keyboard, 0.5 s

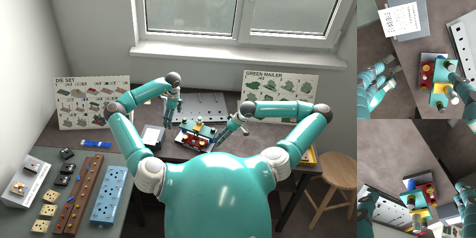R 246 1069 1000, -28 93 23, -66 -1 -75, 126, tips 0 -75 145, 12 74 147, -12 74 146. L -16 1017 1062, 1 100 0, 44 0 90, 110, tips 0 64 145, 12 -63 147, -12 -63 147. Base. Camera 1979, 1 69 72, 100 -1 0

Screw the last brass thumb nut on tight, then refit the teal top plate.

esc
